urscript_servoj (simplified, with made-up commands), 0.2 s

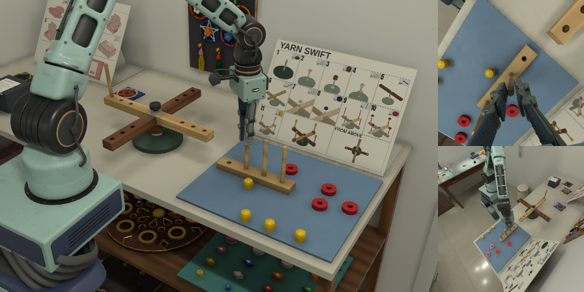R joints -2 34 -34 103 24 49 -5, 475 -204 914, 0 -1 -100, 63 78 -1, 17. Torso joints 339. Base. Camera -554 -721 1610, 73 43 -54, 50 -86 0
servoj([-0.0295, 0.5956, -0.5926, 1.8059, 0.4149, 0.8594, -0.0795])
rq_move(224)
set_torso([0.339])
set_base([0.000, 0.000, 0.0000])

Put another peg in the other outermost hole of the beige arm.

rq_move(255)
